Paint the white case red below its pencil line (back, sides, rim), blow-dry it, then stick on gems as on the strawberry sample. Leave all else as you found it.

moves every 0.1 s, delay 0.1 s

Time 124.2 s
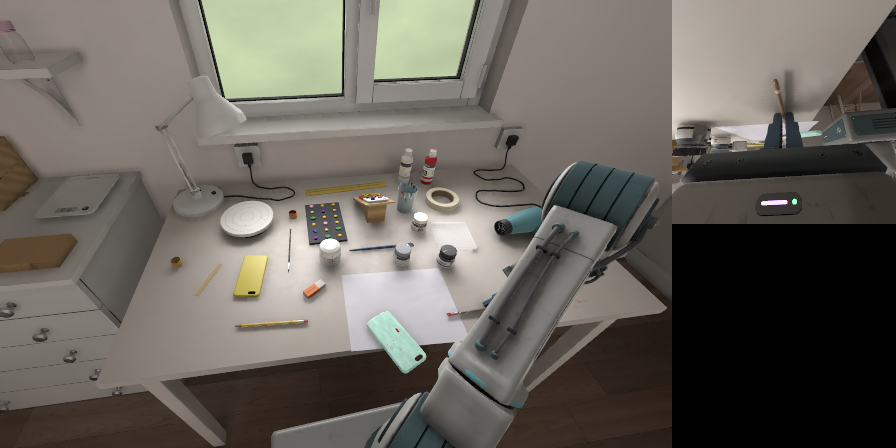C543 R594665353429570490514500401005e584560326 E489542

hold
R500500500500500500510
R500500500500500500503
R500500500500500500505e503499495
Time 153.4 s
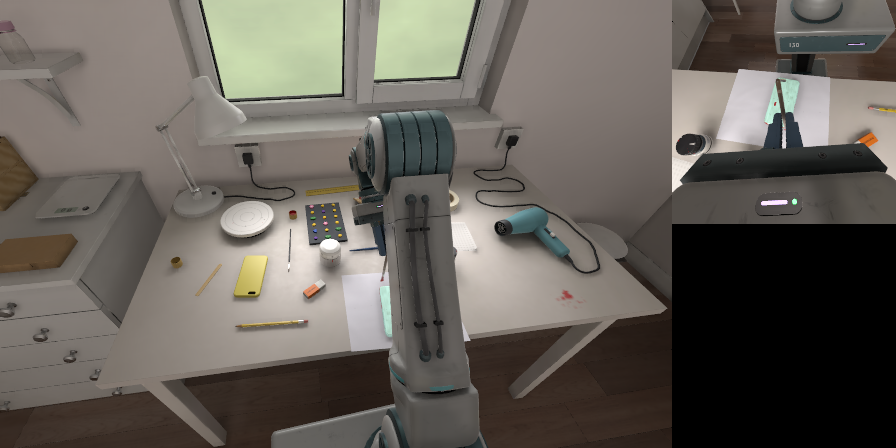C543 R530636372520573435405500470005e523547335 E489542

R500499501503504501500
R499498502506510502500
R499495502511517502500
R498494504514523502500
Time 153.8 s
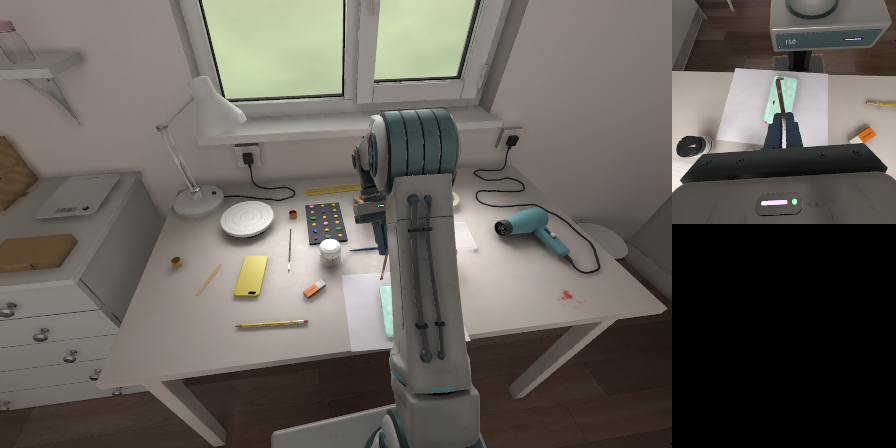C543 R530635372515576437403500476005e524546334 E489542

R497492505517526501500
R498493506517526500500
R499493506517526498500
R500493507516526496500
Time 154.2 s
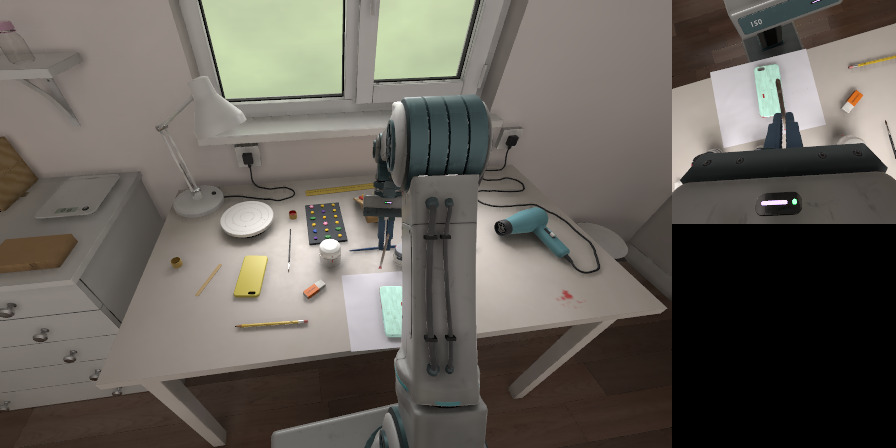C543 R529633374495589454401500511005e527538325 E489542

R500492507516526494500
R501492507516526493500
R503495506515526492500
R503499506514526491500
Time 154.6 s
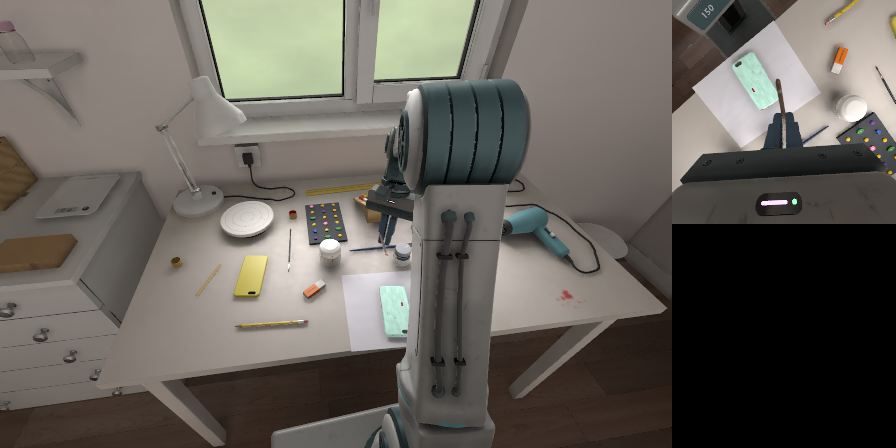C543 R530629378490598483415500552005e527529310 E489542

R504504506512526489500
R504508505511526488500
R505511505511526486500
R506511504510526485500
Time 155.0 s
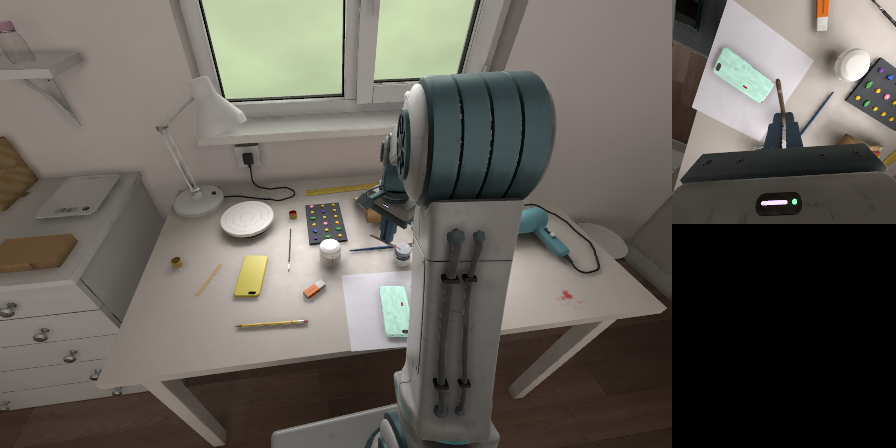C543 R531632380503600502440500580005e524527303 E489542

R506514504508526485500
R506518503506526484500
R506522502505527483500
R506523501504527483500
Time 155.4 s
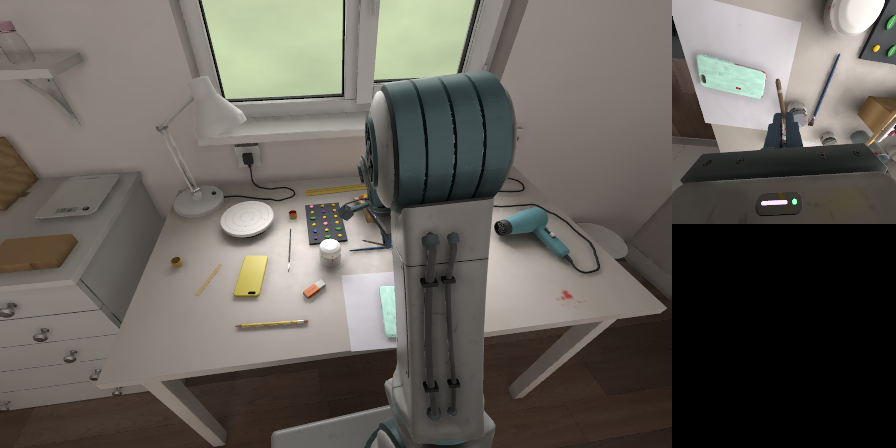C543 R533637381524597507469501595005e517529306 E489542

R506524500502526483500
R506524499500526483500
R505524498499526483500
R504523498498525484500
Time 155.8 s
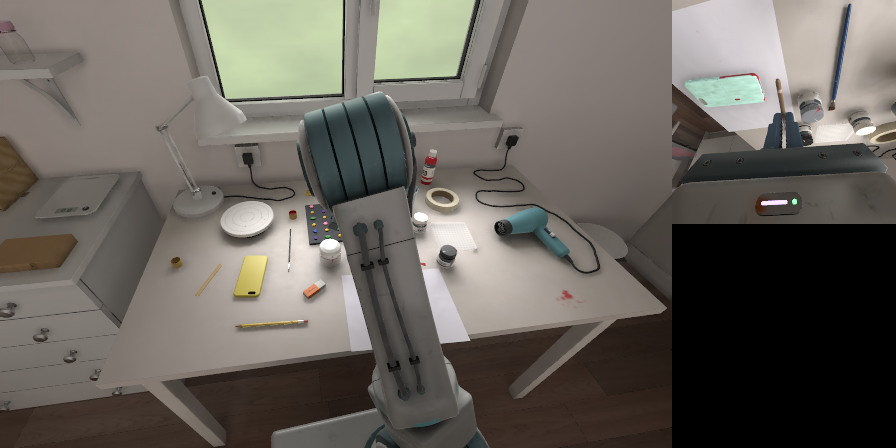C543 R536647381547588496507501600005e502538317 E489542

R503519498497520487500
R502513499497514491500
R501506499499507496500
hold
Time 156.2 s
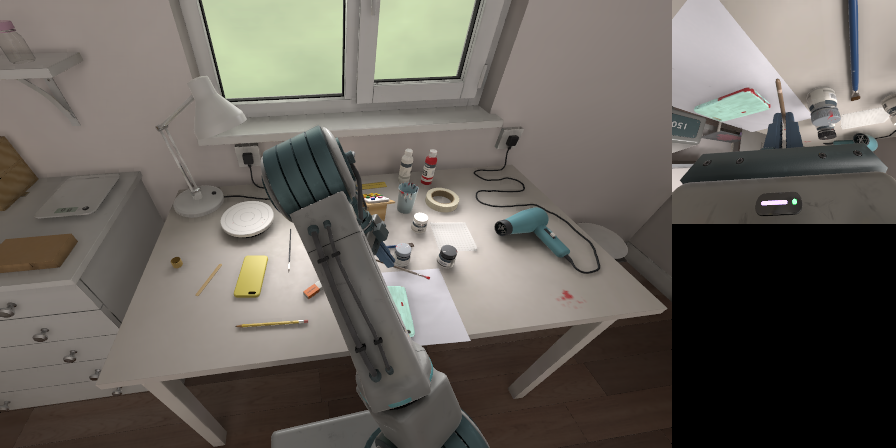C543 R537655381560577477535500594005e491552328 E489542

hold
hold
hold
hold
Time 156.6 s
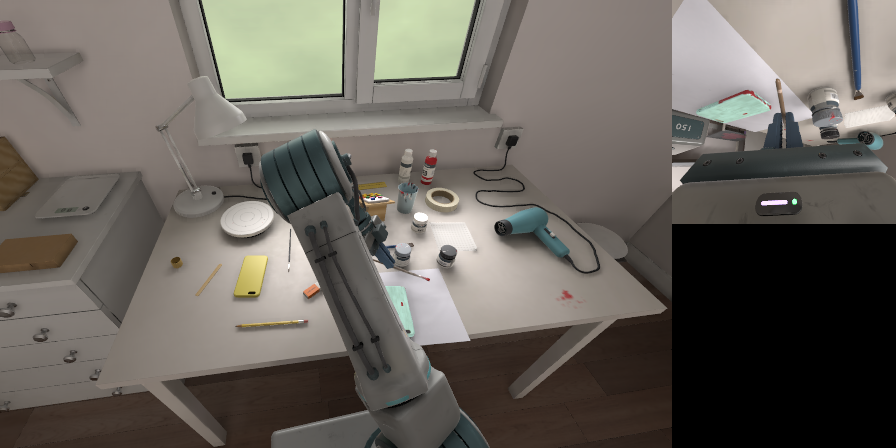C543 R537655381560577476537500593005e491552329 E489542

hold
R495494504501500503500
R488486509503499508500
R480476515505498513500
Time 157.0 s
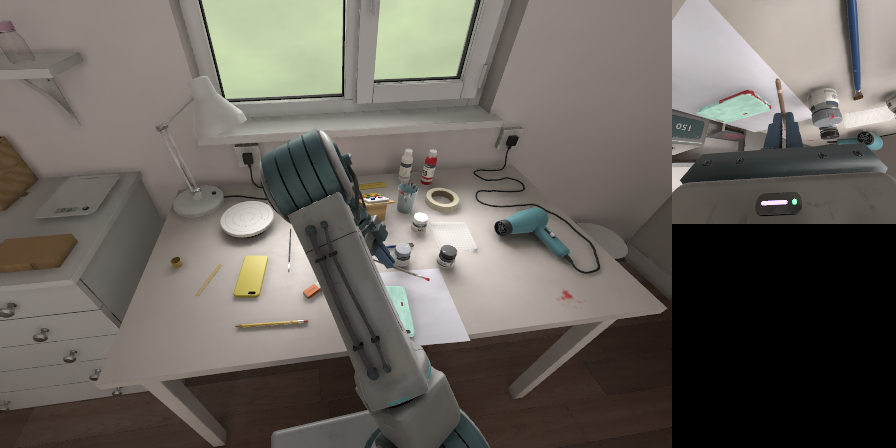C543 R537654381559578477537500593005e491552329 E489542

R474469520506497517500
R469466524507496520500
R466468526508496523500
R463476528508496525500
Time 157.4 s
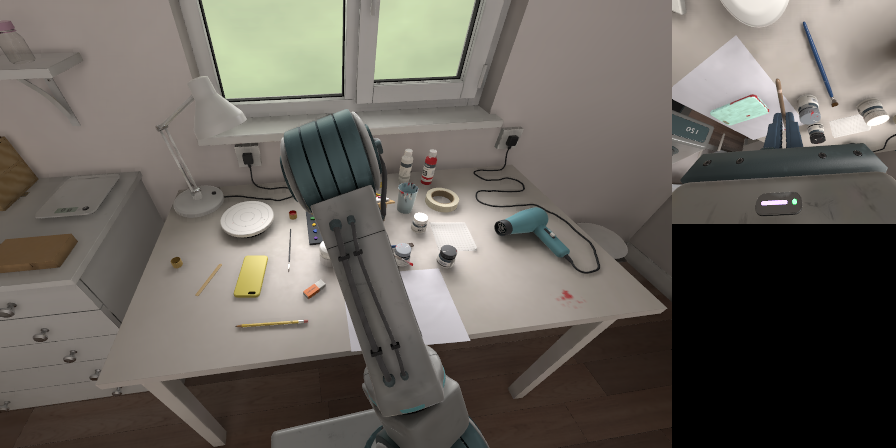C543 R526643389540590486533500594005e500543323 E489542

R461485530508495526500
R458493531508495527500
R457495531507495528500
R457496531507495528500
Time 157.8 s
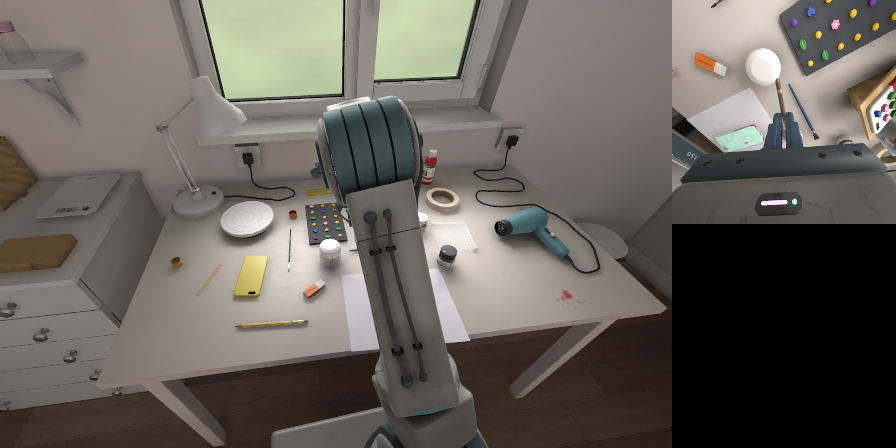C543 R510635401506600498527500596005e509539322 E489542

R457496531507495528500
R457495530506496529500
R458494530506496529500
R459494530505495529500
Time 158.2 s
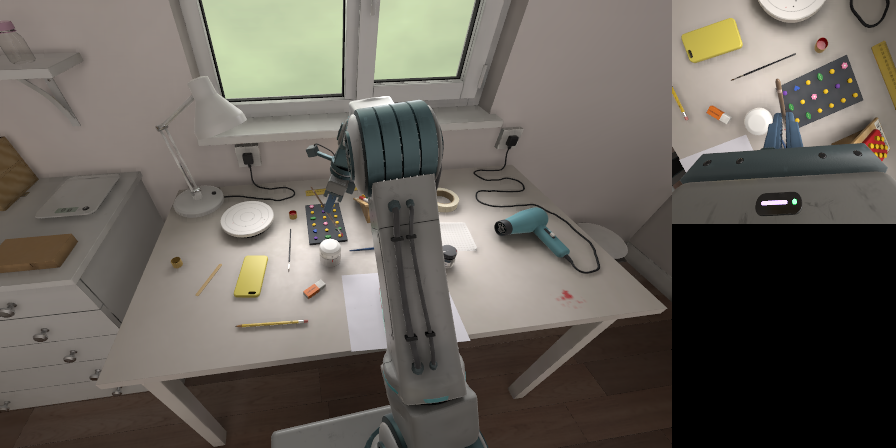C543 R492633414466594507520500598005e517543329 E489542

R460494528504495528500
R469495522503497522500
R479497515502498516500
R489498507501499509500
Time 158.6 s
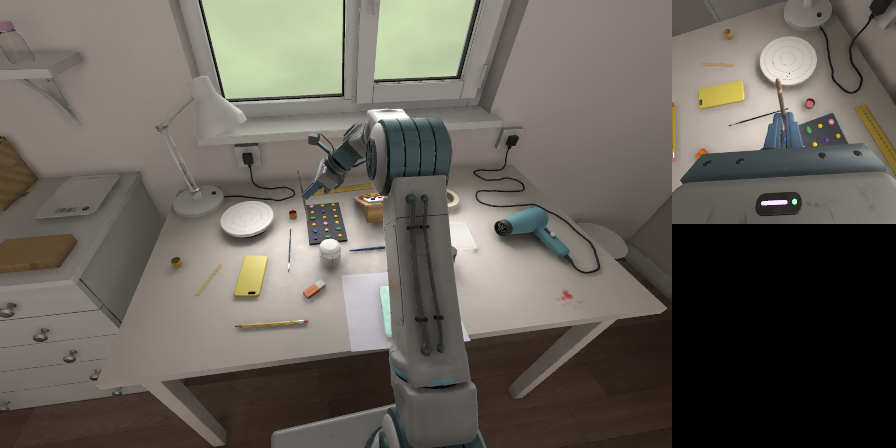C543 R475630426432573509513500599005e525552341 E489542

R496501503
hold
hold
hold
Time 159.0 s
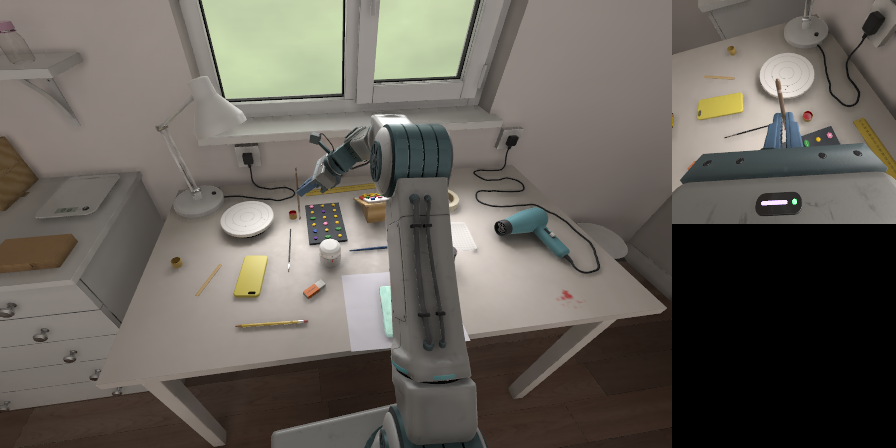C543 R474629427428569509512500599005e525553342 E489542

hold
R497500505
R493501512
R489502521
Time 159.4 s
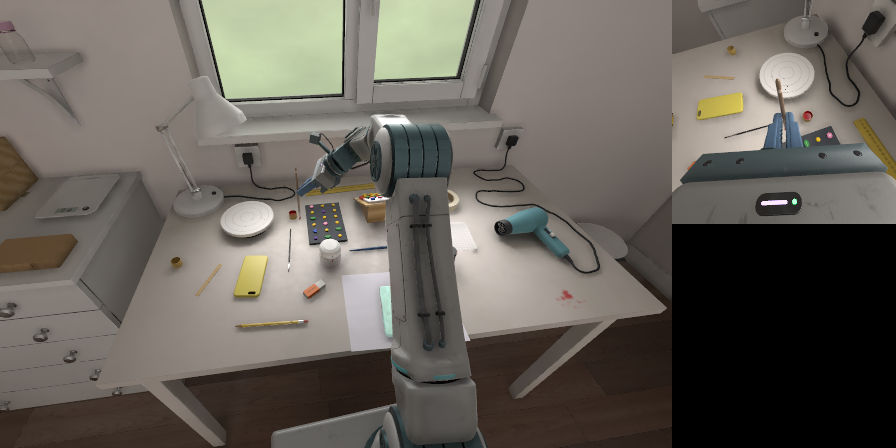C543 R473629428429569509512500599005e525554343 E489542

R486502526
R485504528
R487506526
R491507517
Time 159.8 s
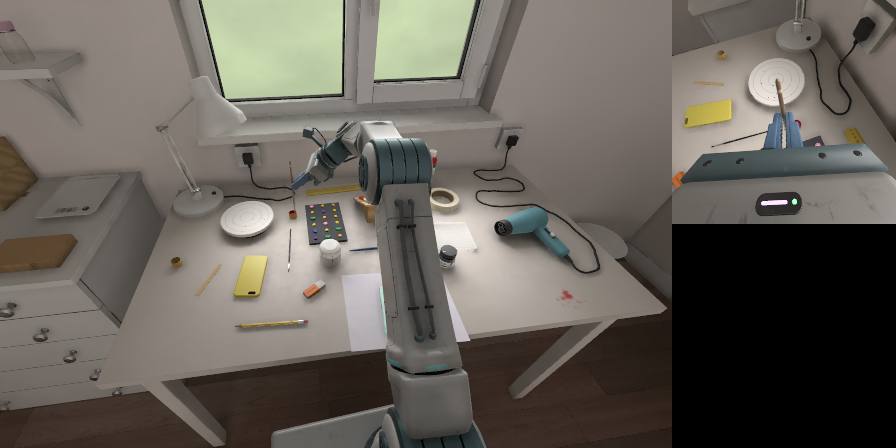C543 R468630438429570508512500599005e522564349 E489542

R495508508
R499508502
R500509501
R500508500
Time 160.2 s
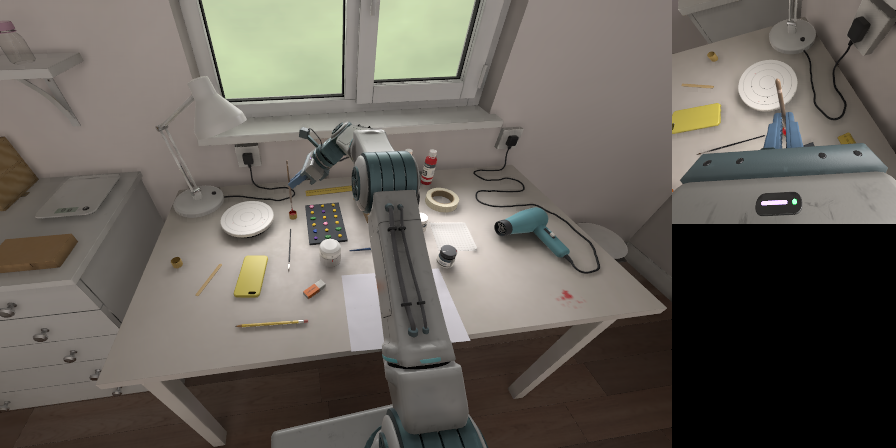C543 R465634442429569509512500599005e520570353 E489542

R500507500
R500505500
R501502500
hold
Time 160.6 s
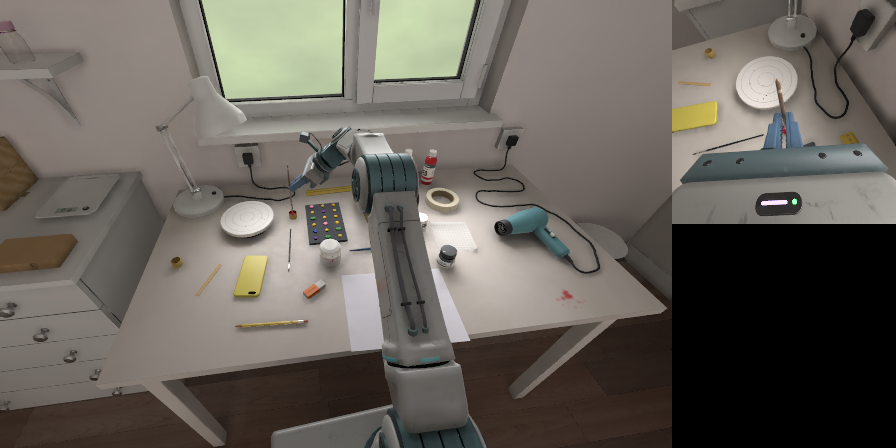C543 R465637442429569509512500599005e520571354 E489542

hold
R500503500
R500507500
R500509500
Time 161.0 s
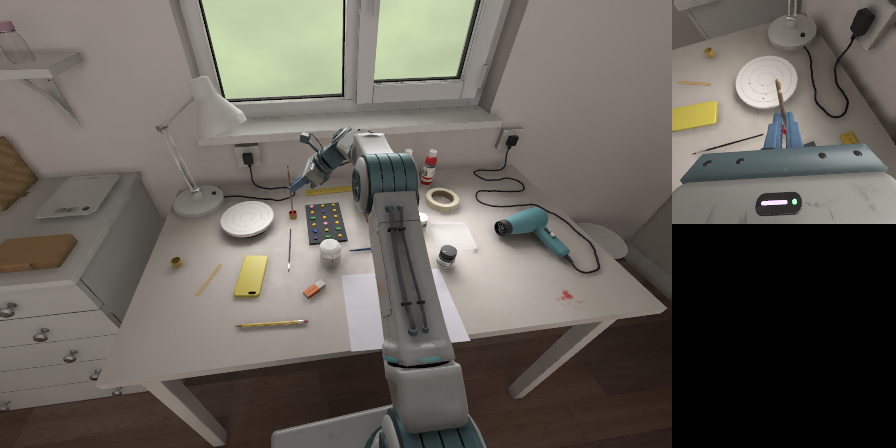C543 R466637442429569509512500599005e520571354 E489542

R500508500
R500505500
hold
hold
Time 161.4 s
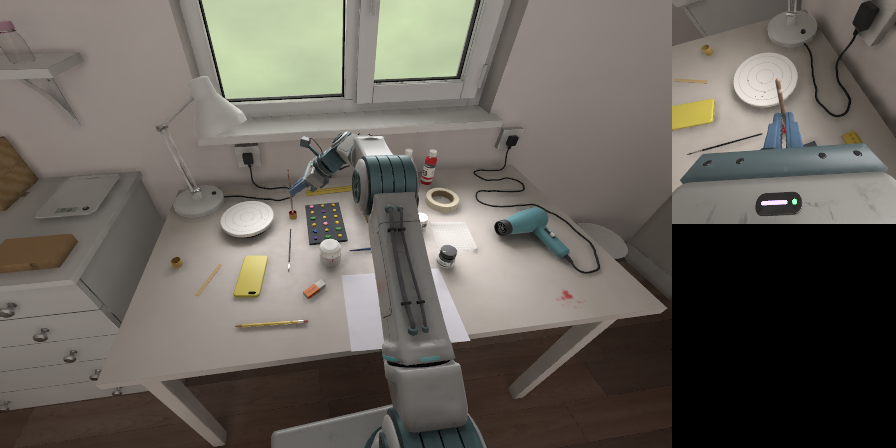C543 R465640443428569509512500599005e520573355 E489542

R500502500500500499500
hold
R500501500
R500497500
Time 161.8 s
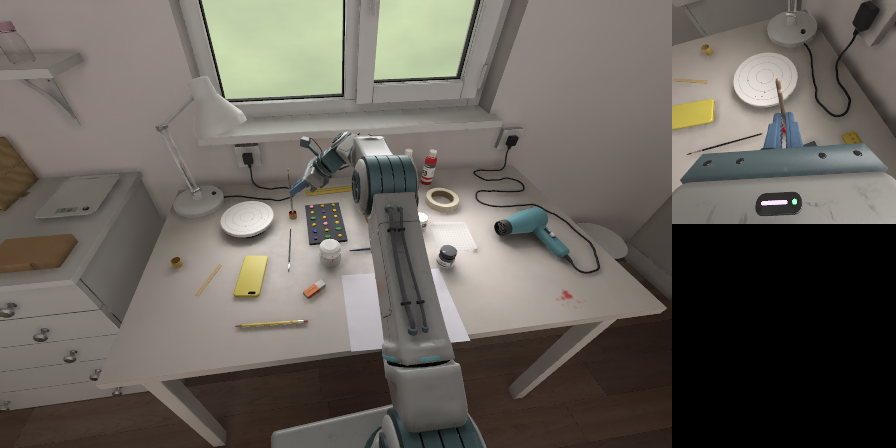C543 R465640443429569509512500599005e520573355 E489542

R500491500
R501482499500499500500
R503477496500497500500
R508479488500489498500
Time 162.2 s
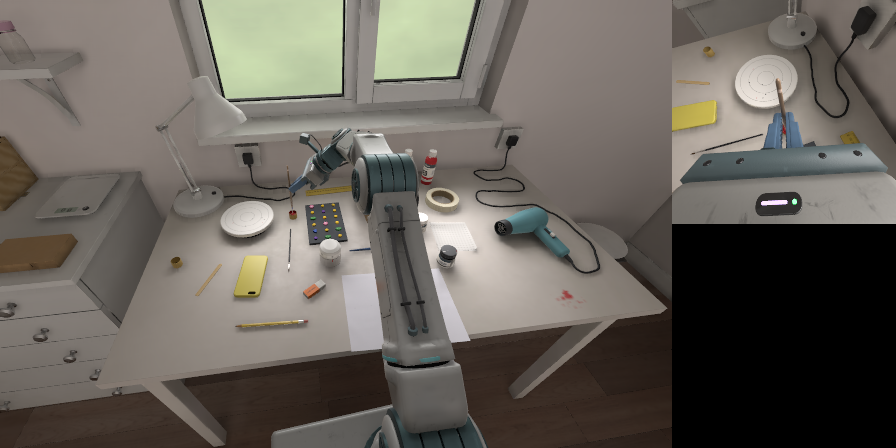C543 R465636442429570508512500599005e520571354 E489542

R514484479500481497500
R520489472500474496500
R523492467501470496500
R524494465501468495500
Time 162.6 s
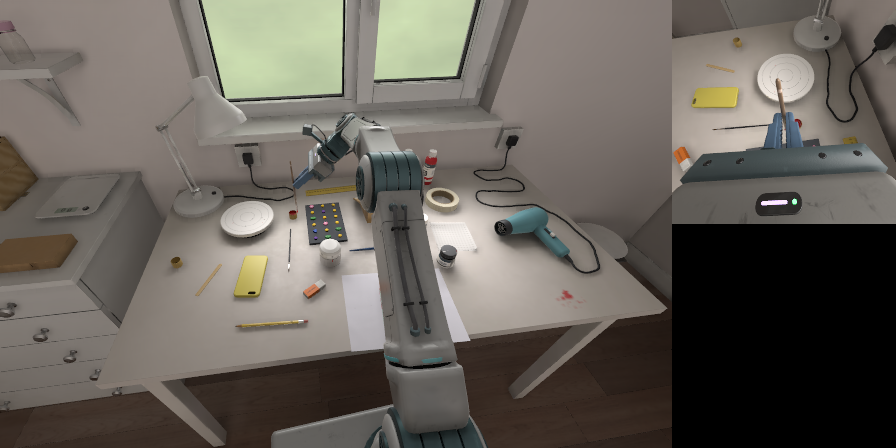C543 R471629435432572492488499599005e522570354 E489542

R526494465501467495500
R526494466502467495500
R527493467503467496500
R526493466503467496500
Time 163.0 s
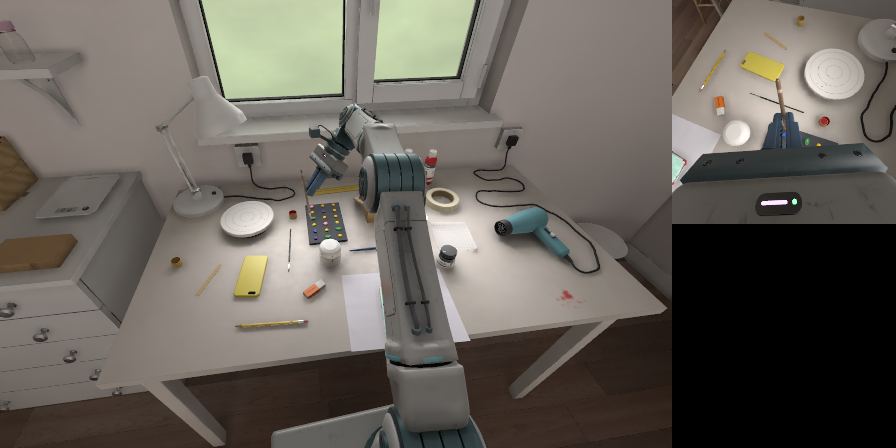C543 R481627421447577466445499584005e523571354 E489542

R527494467503468496500
R527494468504468497500
R527493469504467497500
R527494469505467498500
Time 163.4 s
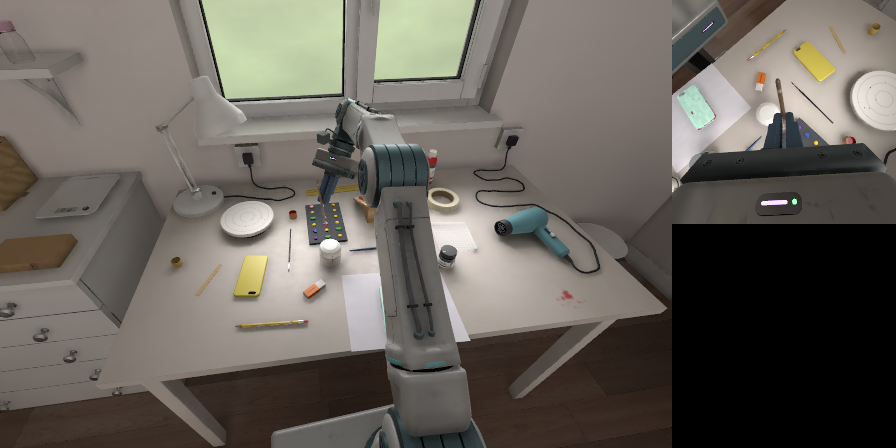C543 R493624407470582451414499551005e522564350 E489542

R527496470505467498500
R527499470505467499500
R526502472505468499500
R526506472505468500500
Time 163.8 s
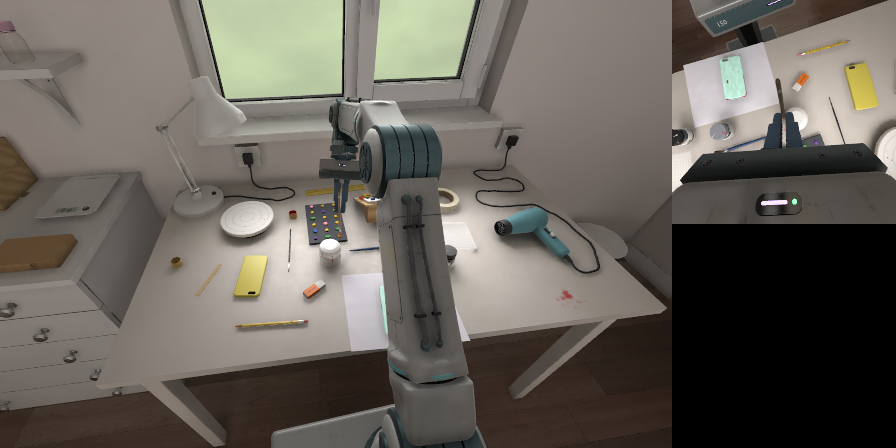C543 R504623395496586449400499506005e522552340 E489542

R526508472505468501500
R526510473505468502500
R526511474505468502500
R525511474504468502500
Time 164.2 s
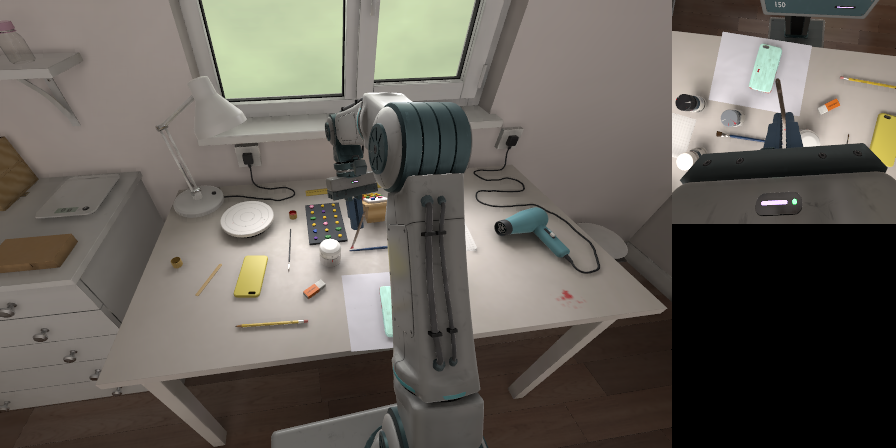C543 R516627382519590461411499455005e524538324 E489542

R524511474504468503500
R523511474504468504500
R524511474503469504500
R523511474503469504500
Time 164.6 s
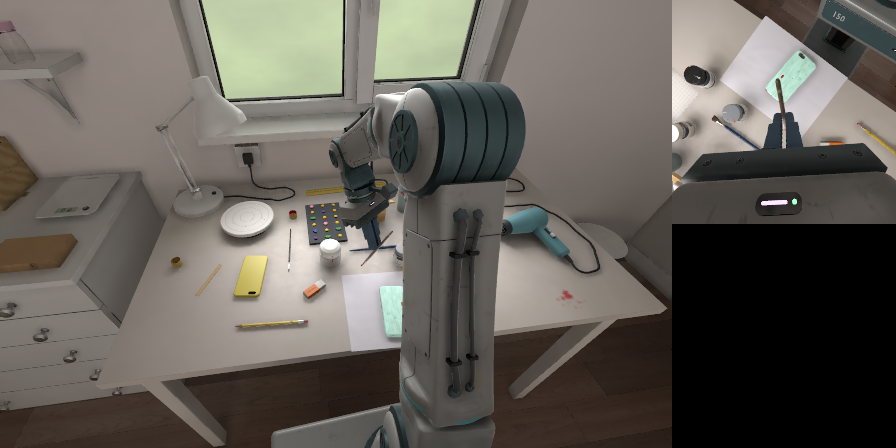C543 R525631372529593476436500423005e527531313 E489542

R523511474502469504500
R522510474502469505500
R520510476501470505500
R515508480500476504500
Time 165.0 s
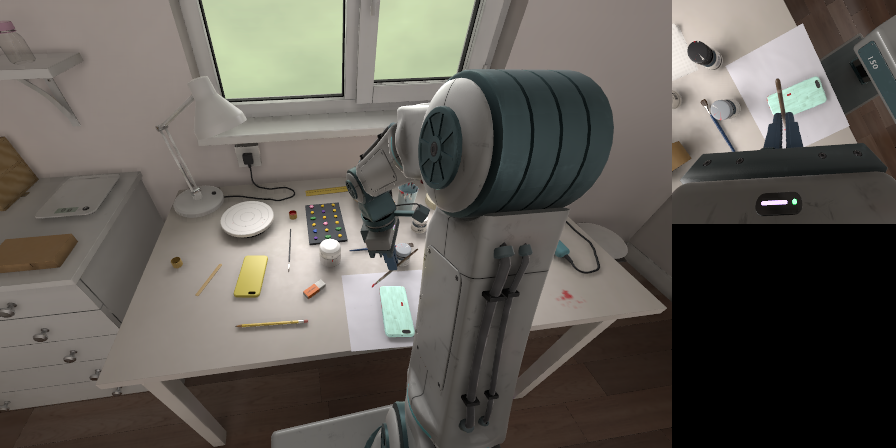C543 R535636361530595493476500403005e530525298 E489542

R510506487500484502500
R505503494500492501500
hold
hold
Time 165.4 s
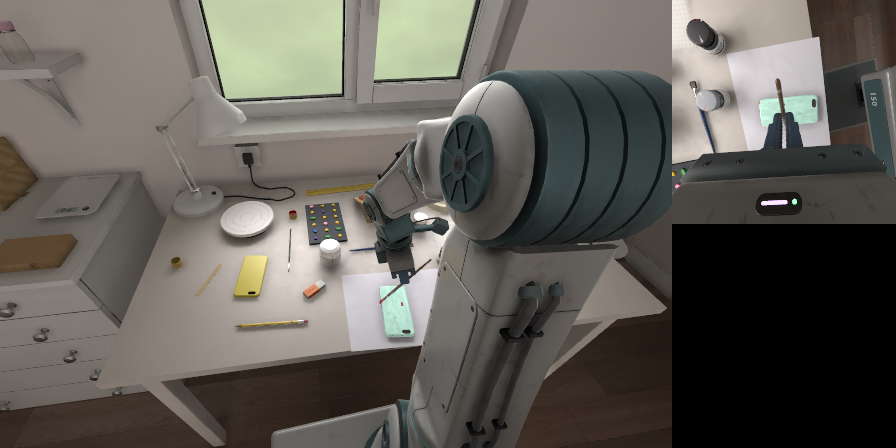C543 R539638355527596501502500400005e530523290 E489542

hold
hold
hold
hold
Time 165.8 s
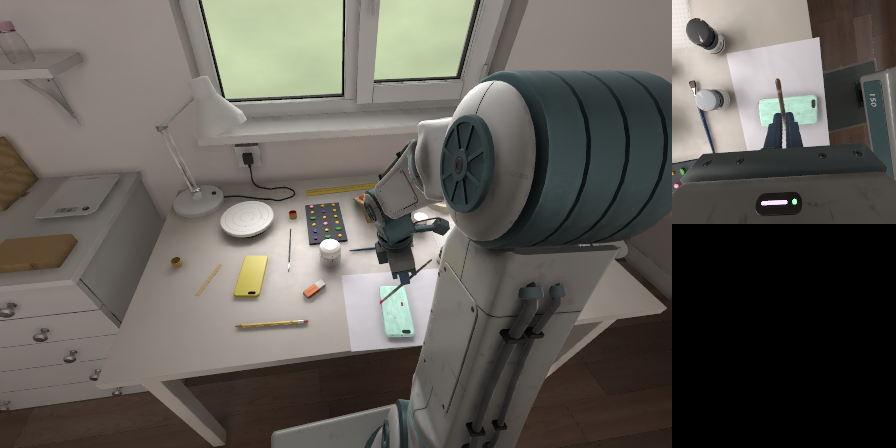C543 R539638355527596501502500400005e530523290 E489542

R500505500
R500509499
R499512499
R499511499
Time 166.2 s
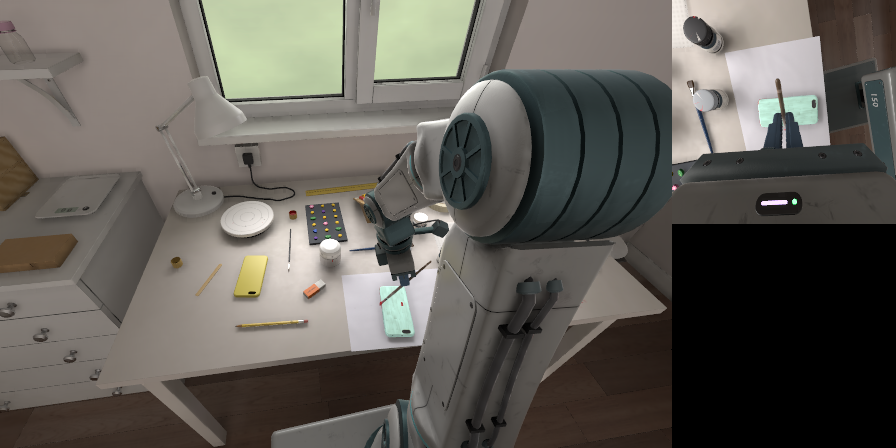C543 R539641355527596500502500400005e531524292 E489542

R501507499
R503503500
R504500500
R503500501500501499500
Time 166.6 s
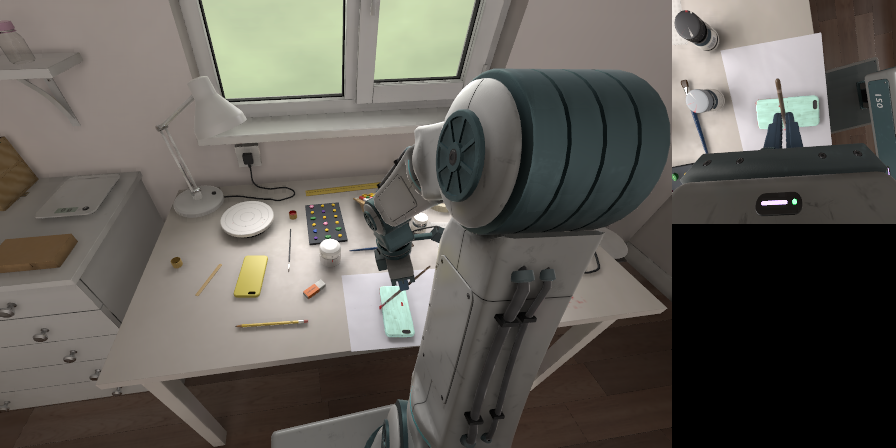C543 R540643355527596501502500400005e531524293 E489542

R502499502
R501500504
R501500506
R501500508500501500500
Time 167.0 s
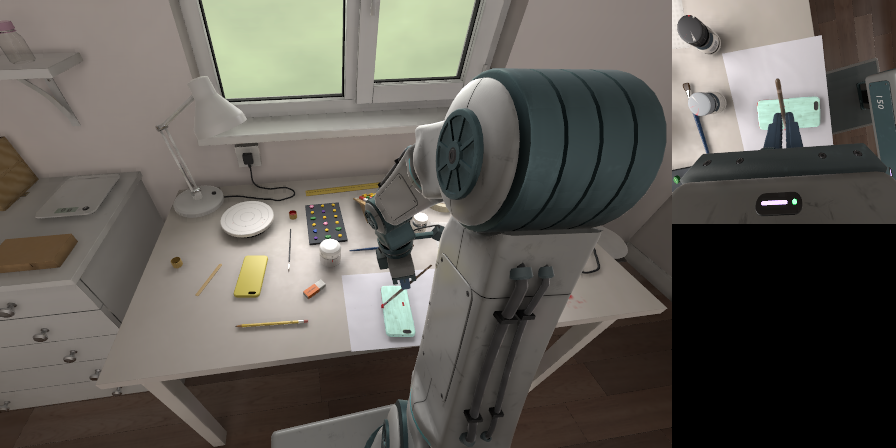C543 R541643356528596500501500400005e531524295 E489542

R501500508
R501500508
R501500508500501500500
R500499508
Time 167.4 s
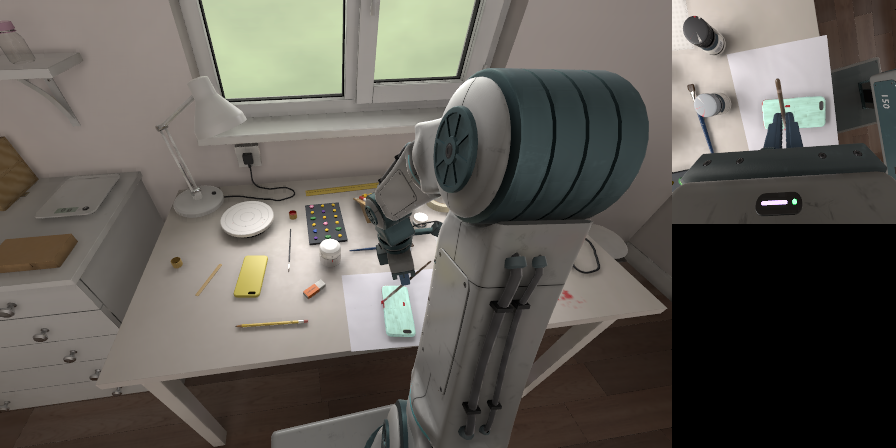C543 R541643359528596500500500400005e531525297 E489542

R500500508
R501500508500501500500
R501500508
R501500508
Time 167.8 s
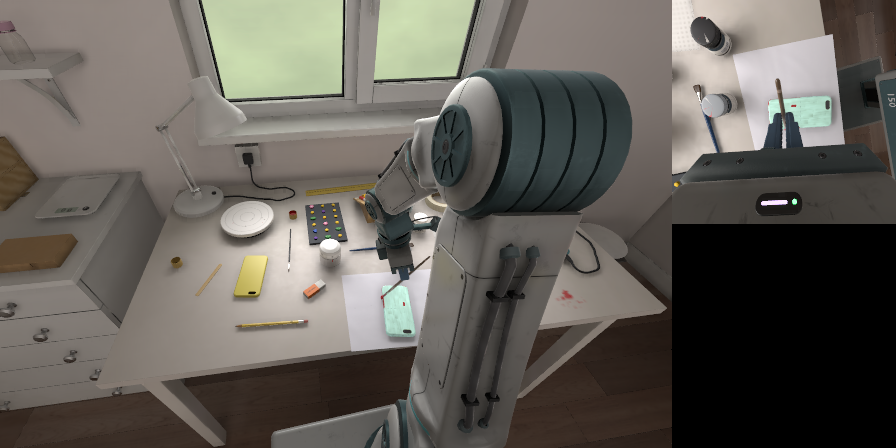C543 R541643363528596499498500400005e532526300 E489542

R501500508501501500500
R501500508
R501500508500501500500
R501500508
